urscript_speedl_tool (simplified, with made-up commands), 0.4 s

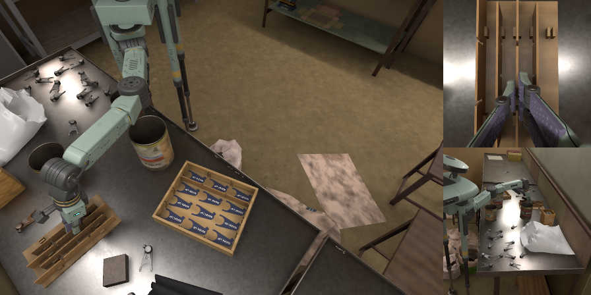R -463 799 250, -23 94 -26, -74 0 67, 2. Base. Camera 840, -1 82 57, 100 1 0

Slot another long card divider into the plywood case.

speedl(in_tool([0.013, 0.000, -0.035, 0.00, 0.00, 0.00]), a=5)
rq_move(255)
set_base([0.000, 0.000, 0.000])
